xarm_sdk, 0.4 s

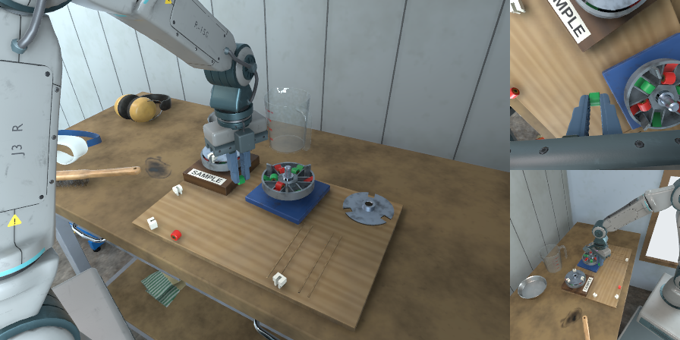R 473 144 962, -1 0 -100, 99 -16 -1, 13. Camera 157 -335 1371, 49 66 -57, 78 -63 -6
arm.set_servo_cartesian([473.5, 143.7, 962.0, -179.6, 0.2, 80.5])
arm.set_gripper_position(99)

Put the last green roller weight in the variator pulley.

arm.set_servo_cartesian([546.0, 91.2, 972.5, -179.8, 0.0, 75.0])
arm.set_gripper_position(70)
